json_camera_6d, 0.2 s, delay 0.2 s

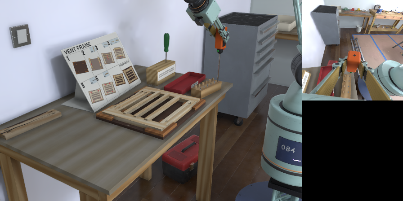R 343 -316 1565, 54 43 72, 67 29 -68, 41. Camera 627, -1 -91 -40
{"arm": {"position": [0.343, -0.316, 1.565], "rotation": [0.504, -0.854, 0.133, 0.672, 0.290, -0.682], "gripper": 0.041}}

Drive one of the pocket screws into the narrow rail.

{"arm": {"position": [0.342, -0.330, 1.559], "rotation": [0.505, -0.853, 0.134, 0.671, 0.290, -0.682], "gripper": 0.032}}
